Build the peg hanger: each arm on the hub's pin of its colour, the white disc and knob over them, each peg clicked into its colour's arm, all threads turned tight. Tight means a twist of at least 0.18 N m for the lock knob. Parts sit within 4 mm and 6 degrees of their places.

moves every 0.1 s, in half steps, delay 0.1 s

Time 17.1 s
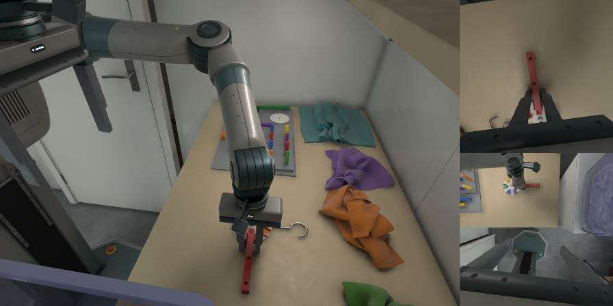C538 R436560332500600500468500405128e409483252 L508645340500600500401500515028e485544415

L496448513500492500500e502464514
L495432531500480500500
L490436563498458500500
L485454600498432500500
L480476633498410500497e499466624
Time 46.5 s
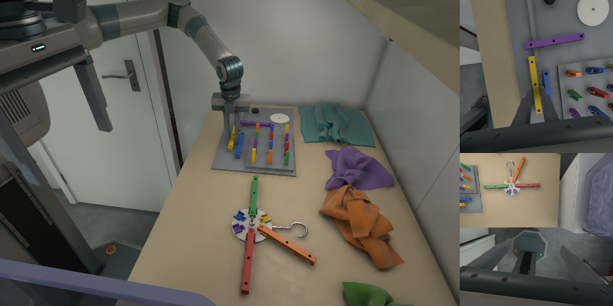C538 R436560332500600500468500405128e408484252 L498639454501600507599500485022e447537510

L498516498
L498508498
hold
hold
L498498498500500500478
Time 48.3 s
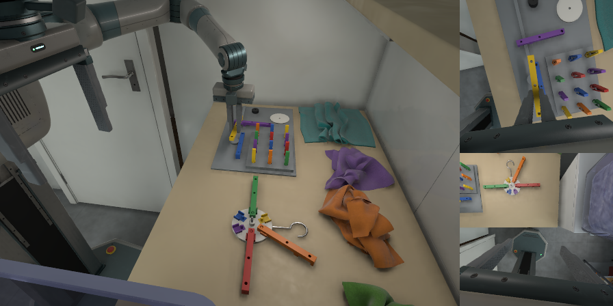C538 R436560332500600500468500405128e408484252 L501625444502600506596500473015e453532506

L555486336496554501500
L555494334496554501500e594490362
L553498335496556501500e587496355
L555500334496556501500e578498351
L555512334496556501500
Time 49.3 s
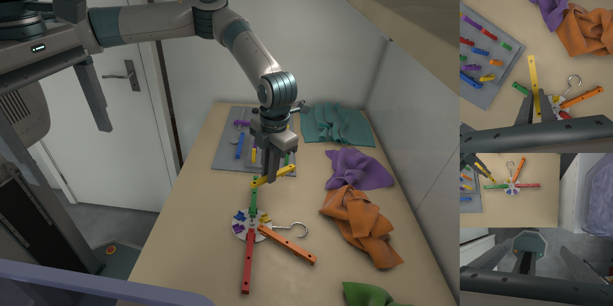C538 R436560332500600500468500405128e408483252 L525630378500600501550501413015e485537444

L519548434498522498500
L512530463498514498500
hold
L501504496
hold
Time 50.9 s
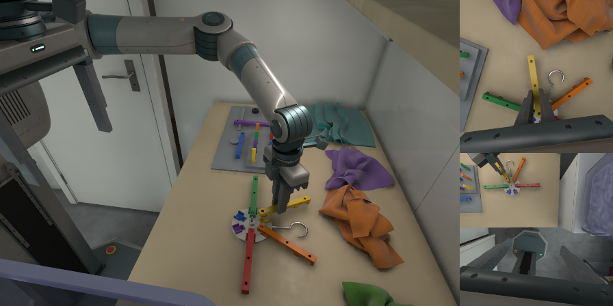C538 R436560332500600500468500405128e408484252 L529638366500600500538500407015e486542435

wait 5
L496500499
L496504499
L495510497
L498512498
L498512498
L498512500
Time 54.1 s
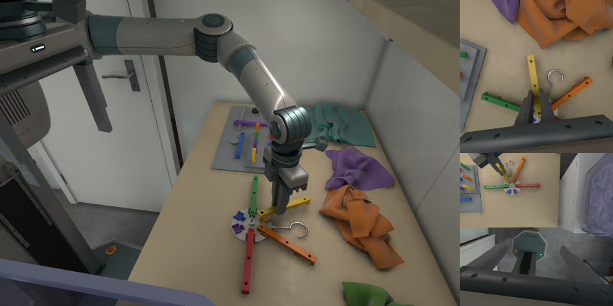C538 R436560332500600500468500405128e408484252 L529639366500600500537500407015e485543435

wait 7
L496500503
L498504502
L498508502
L498510502
L498510500
L498510500
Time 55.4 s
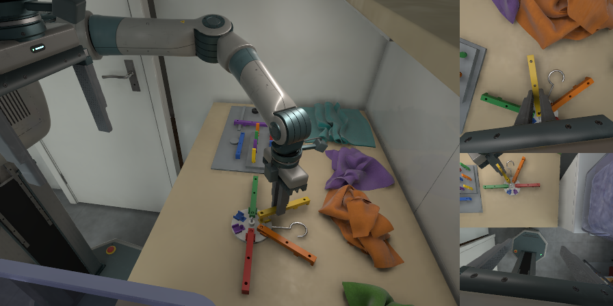C538 R436560332500600500468500405128e408484252 L529640366500600500537500407015e485544435

L498510500
L498510500
L498510500
L498510500
L498512500
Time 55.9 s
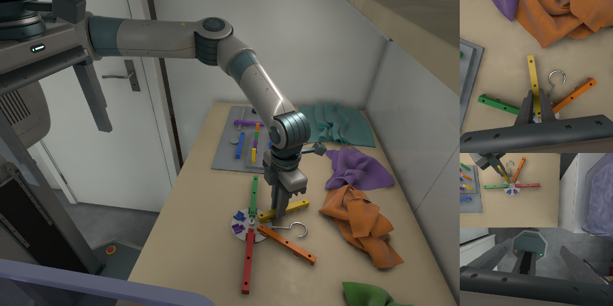C538 R436560332500600500468500405128e408484252 L529642366500600500537500407015e485546434

L498512500
L496496501
hold
hold
hold
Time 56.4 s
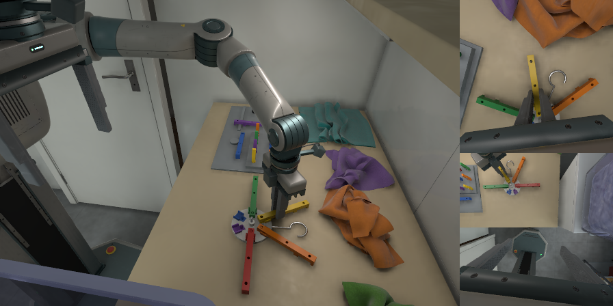C538 R436560332500600500468500405128e408484252 L529643366500600500537500407015e485546434

hold
hold
L498498500500500500513
hold
hold
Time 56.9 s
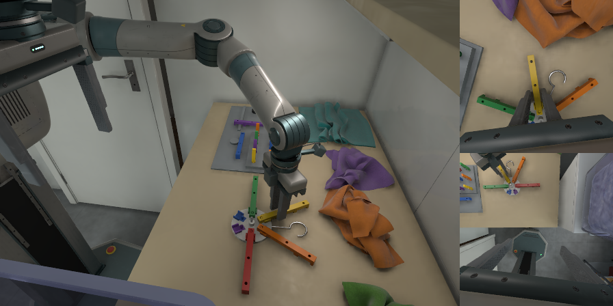C538 R436560332500600500468500405128e408484252 L529643366500600500537500407028e485546434

hold
L496496501
L496478501
L497456505502502500500
L493422517502514500500
L486398539500530500503
L476398573500556498500e490438585
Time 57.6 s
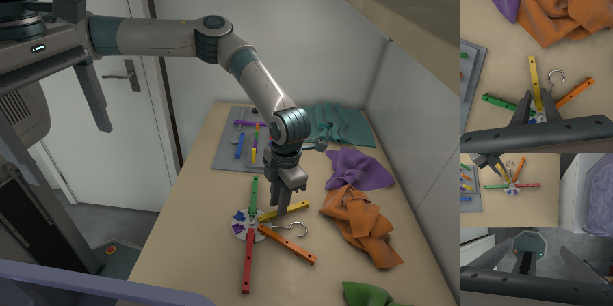C538 R436560332500600500468500405128e408484252 L529638367500600500535500406028e485543436

L465416605500580498500e481448615
L458446633502600498500e469462637
L454470648500612498500e459484649
L451490654500618498500e447494653
L449496655500620498500e438498649
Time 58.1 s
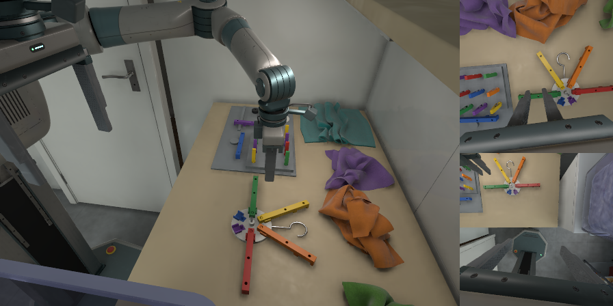C538 R436560332500600500468500405128e408483252 L523623387502600500482500402031e481533459

L447496653500620498500
L447496653498620498500
L449498653498620498500
L449502651496620499500e409512623
L451518640498612498500e413514606
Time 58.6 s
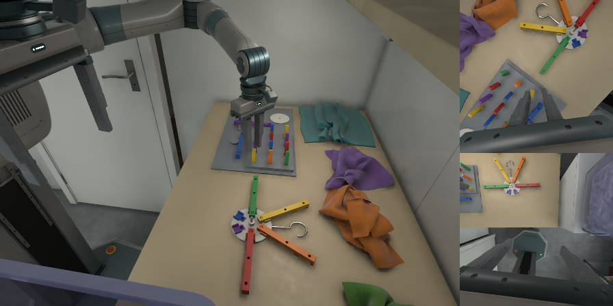C538 R436560332500600500468500405128e408484252 L513623418502600496416500446031e466534490

L457536625498600500500e425518584
L464550596498578500500e447524556
L475552567498556500500e465520532
L484540539500534500500
L492526522
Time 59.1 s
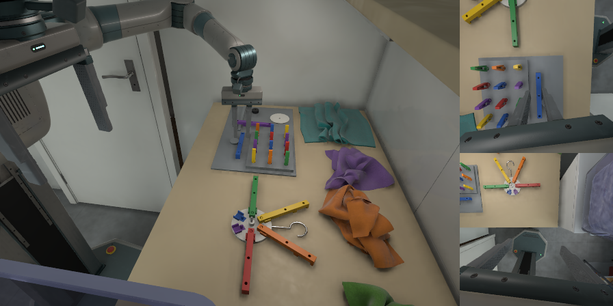C538 R436560332500600500468500405128e408484252 L505631442499600493401500510031e451538508

hold
L496504503
hold
hold
hold
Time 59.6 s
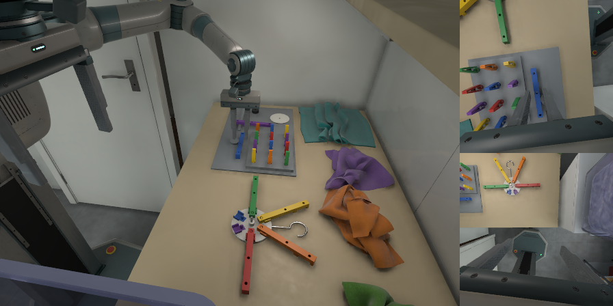C538 R436560332500600500468500405128e408484252 L505633444499600493401500515031e450539508

hold
hold
hold
L497496496
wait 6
L496512499
L496528499498500498500
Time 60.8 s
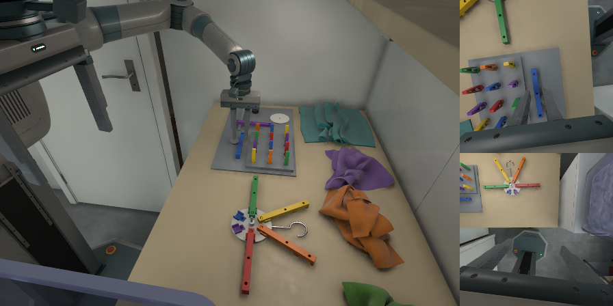C538 R436560332500600500468500405128e408484252 L505633444499600493401500515031e451539508

L496538499
L498540498
L498534498
L498526498
L498516498
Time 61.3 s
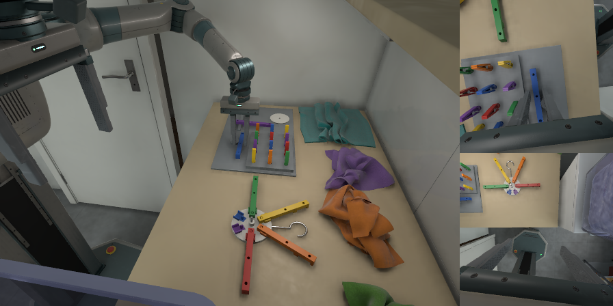C538 R436560332500600500468500405128e408484252 L504640444499600492401500515031e451541507

L498508498
hold
hold
hold
L498498498500500500469
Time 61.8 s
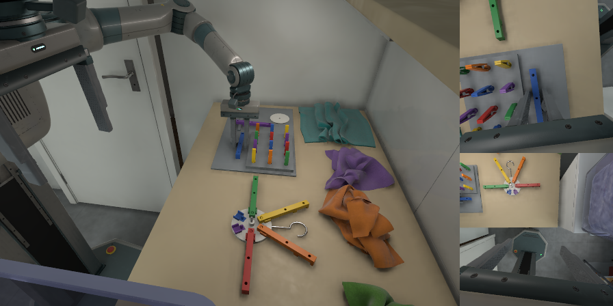C538 R436560332500600500468500405128e408484252 L505643444499600492401500515031e452542507

hold
hold
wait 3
L498474498
L495448497500504500500
L493410481502516500500
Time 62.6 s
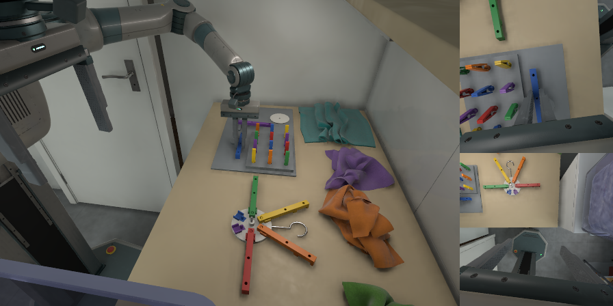C538 R436560332500600500468500405128e408484252 L504642444499600492401500515015e451542507

L485390462502534500500e509464490
L479394426502562500500e533464468
L472418397504588499500e554466446
L466450374504610499500e572474423
L462476360504620499500e580482409
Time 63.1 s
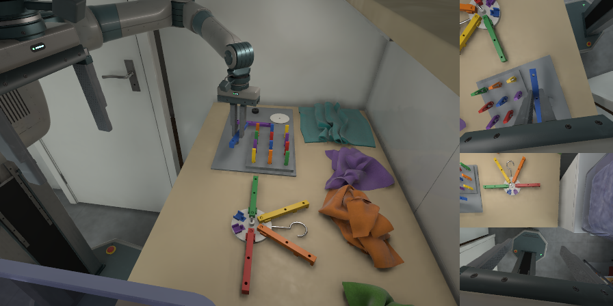C538 R436560332500600500468500405128e408483252 L502624435498600494409501542015e454536505

L461490356504626497500e582486397
L461496355502628498500e582490385
L461504355501628496500e575496384
L461516355499628496500e572502374
L461542356499624496500
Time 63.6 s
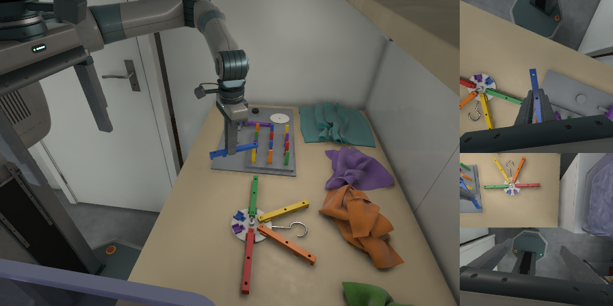C538 R436560332500600500468500405128e408484252 L495622407496600500473499596015e470533484

L464566362497620496500
L469578379497604496500
L473574403497584496500
L480554432498558498500
L487534460498534498500
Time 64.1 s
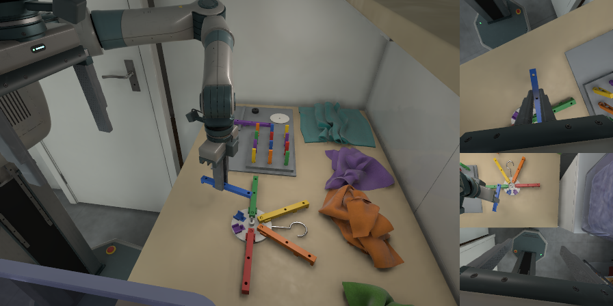C538 R436560332500600500468500405128e408484252 L489635379499600501552499585015e482540457

hold
L497506492498508498500
hold
hold
hold
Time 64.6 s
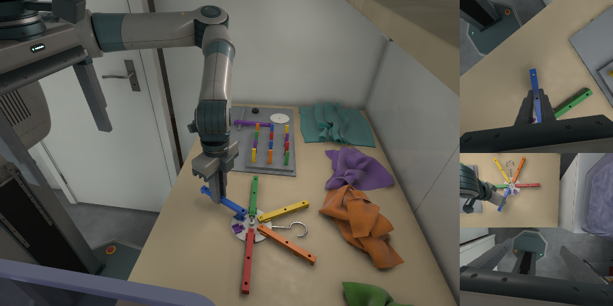C538 R436560332500600500468500405128e408484252 L488638376500600500561500579015e482542455

hold
hold
hold
L496498503
hold
hold
L498498500
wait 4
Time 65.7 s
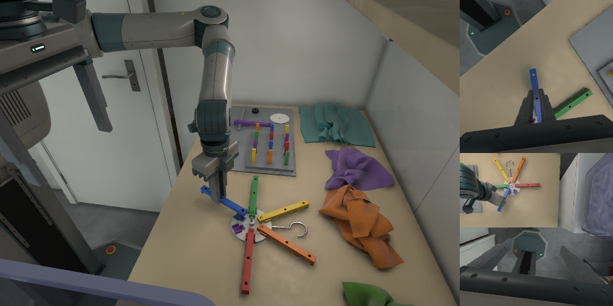C538 R436560332500600500468500405128e408484252 L488638376500600500561500579015e482542456

hold
L498500500
L496504499500498500500
L496508499
L496512499
L496512501
L498512500
L498512500
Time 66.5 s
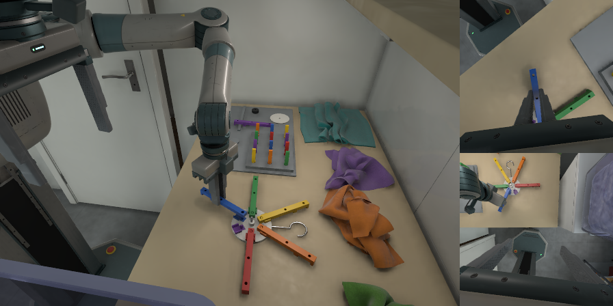C538 R436560332500600500468500405128e408484252 L487640376499600500561500579015e482543455

L498512498
L498512498
L498512500e502506487
L498512500
L498512500
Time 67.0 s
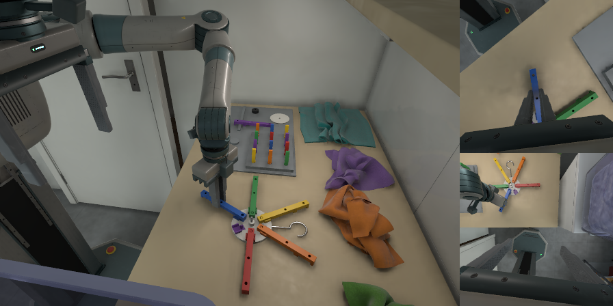C538 R436560332500600500468500405128e408484252 L487643376500600500561500579015e482544454

L498510500
L498506500
L498498500
hold
hold
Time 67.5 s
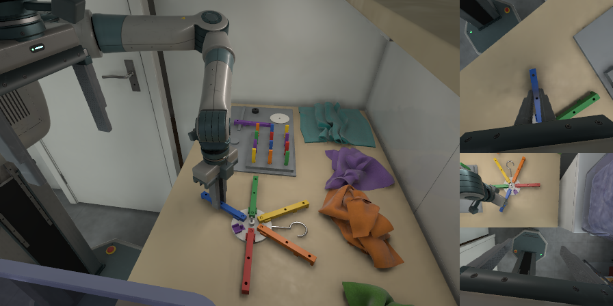C538 R436560332500600500468500405128e408484252 L487644376500600500561500579015e482545454

hold
hold
hold
L498498500500500500513
hold
hold
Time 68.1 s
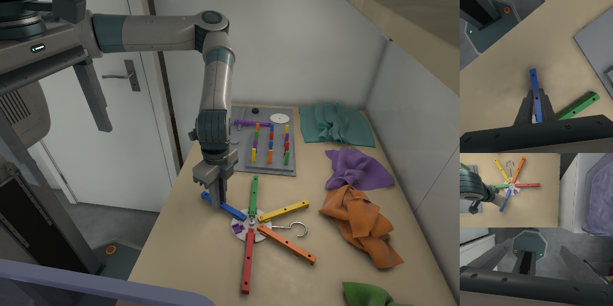C538 R436560332500600500468500405128e408484252 L487644376500600500561500579028e482545454

hold
L498494500
L498476500
L499452504
L503418520502496500500
L513396542502494500500
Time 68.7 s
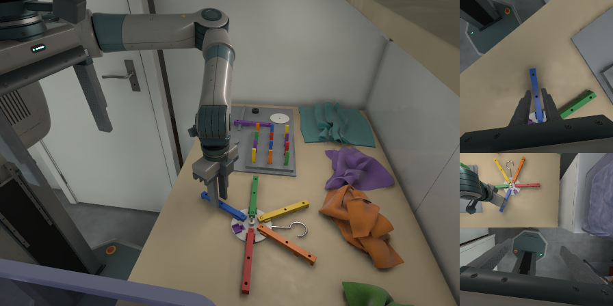C538 R436560332500600500468500405128e408484252 L488640376499600500561500579028e482543455

L526396579502488502500
L538414613500484502503e461450602
L546444638501480504500
L550470652501478504500
L552488660503476504500
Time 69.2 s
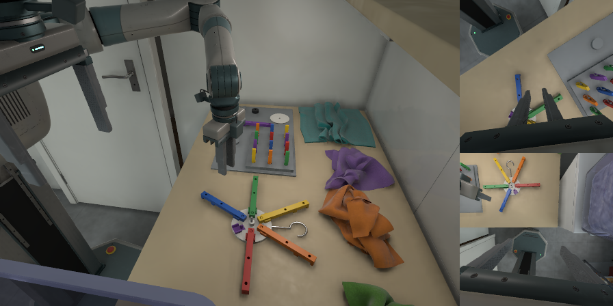C538 R436560332500600500468500405128e408484252 L495623398498600501551500586031e474533476

L554494661502476502500e437504606
L554496661502476502500e439500592
L552496660502478502500
L552498660502478502500
L554496659502478502500
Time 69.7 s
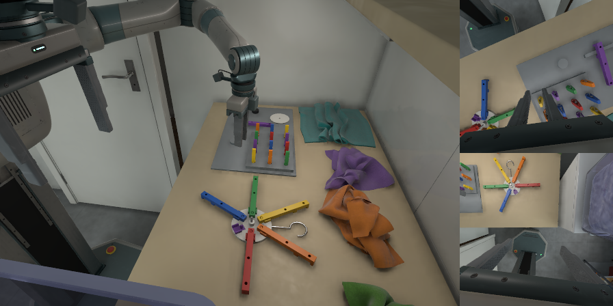C538 R436560332500600500468500405128e408484252 L506623427496600501538501592031e464533493

L554498661502476502500e454508552
L554498661502476502500e462504541
L554500659504476501500
L551508656502478502500
L547524646502478502500
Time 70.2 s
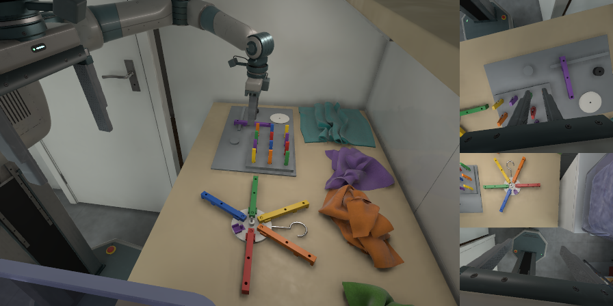C538 R436560332500600500468500405128e408484252 L517623459494600501523501597031e453535505

L543542631502482502500
L534552602502486502500
L525550573502490500500
L513538542
L506522521502496498500
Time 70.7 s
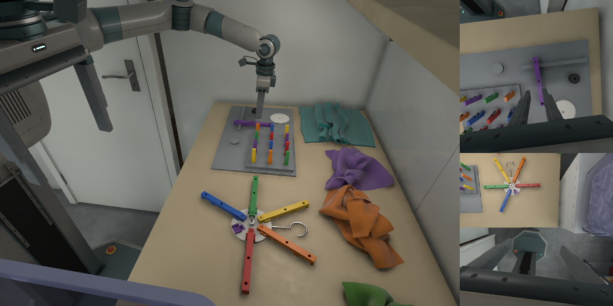C538 R436560332500600500468500405128e408484252 L525632481492600500512501599031e452539507

hold
L498502502
hold
hold
hold
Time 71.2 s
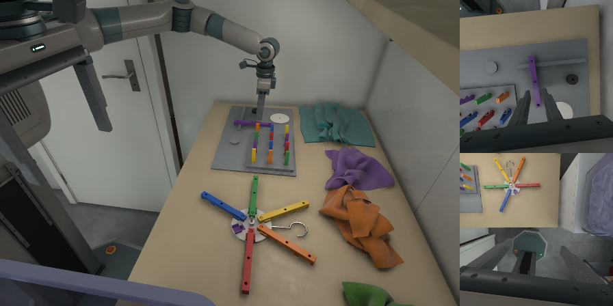C538 R436560332500600500468500405128e408484252 L525634483493600501511500599031e452541506

hold
hold
hold
L497496496
hold
hold
hold
L498496498
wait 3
L498512498e512500490
L498526500
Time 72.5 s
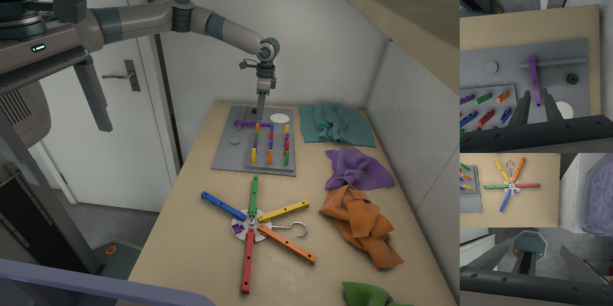C538 R436560332500600500468500405128e408484252 L525634483493600501511500599031e452541506

L498538500
L498540500
L498534498
L498526498
L498516498
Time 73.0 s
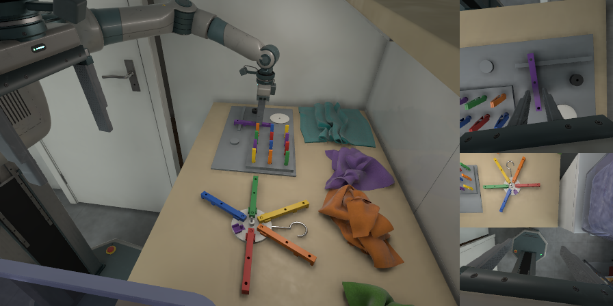C538 R436560332500600500468500405128e408484252 L526641483493600501511500599031e454542505

hold
L498502498
hold
L496498499500500500469
hold
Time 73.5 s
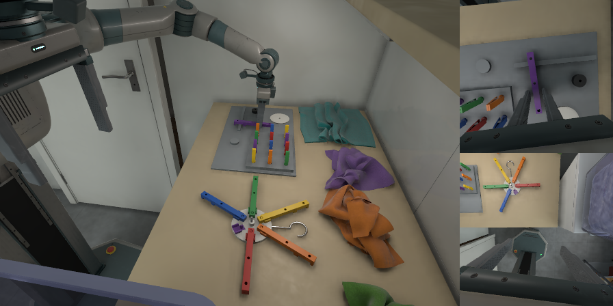C538 R436560332500600500468500405128e408484252 L526643483493600501511500599029e454543504

hold
hold
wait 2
L498476498
L497452494
L494416477500498500500
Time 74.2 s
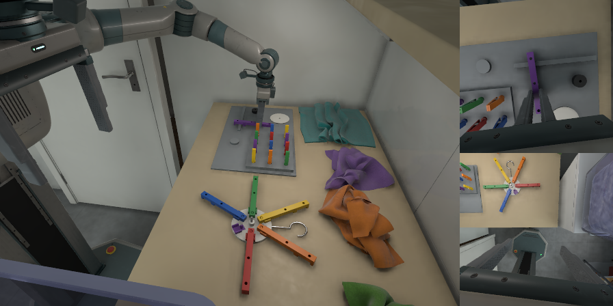C538 R436560332500600500468500405128e408484252 L525643483493600501511500599015e454543504

Re504504501 L486392452500494500500e493460507
L475392413500490500500e500458500
L467410378502488498500e510466490
L460444351502484498500e524476476
L458470337500484498500e536484463
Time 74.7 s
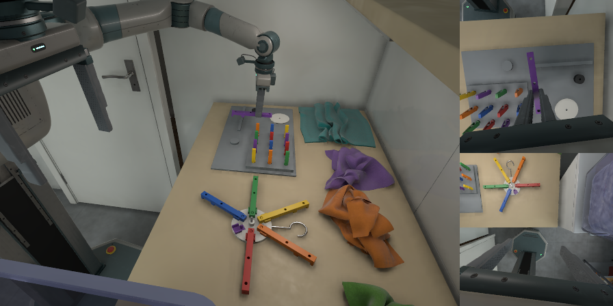C538 R436560332500600500468500405128e408484252 L523625472494600501507500600015e452536506

L455488331500482498500e546490451
L454494329498482498500e553494442
L452496328498480498500e559492431
L452498328498480498500e562490422
L452498328500482498500
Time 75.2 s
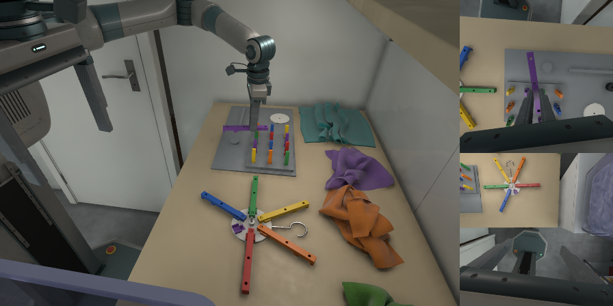C538 R436560332500600500468500405128e408484252 L515622439495600501494499600015e460534498

L452498328500482498500
L452498328500482498500
L454498327500480498500e565496383
L454498327499482496500e563494371
L454500327499482496500e558492364
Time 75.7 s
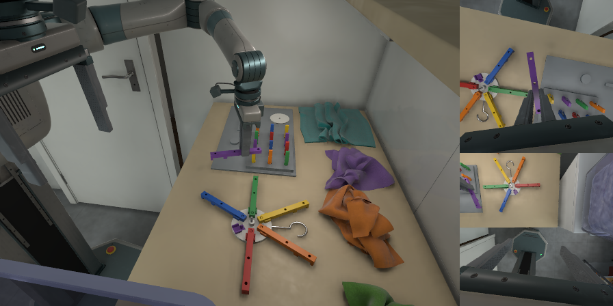C538 R436560332500600500468500405128e408484252 L506622405497600500482499598015e473532479

L452508328499482496500
L453520330500482498500
L456544337500482498500
L460566349500482498500e529544351
L464574374500486498500e521546373
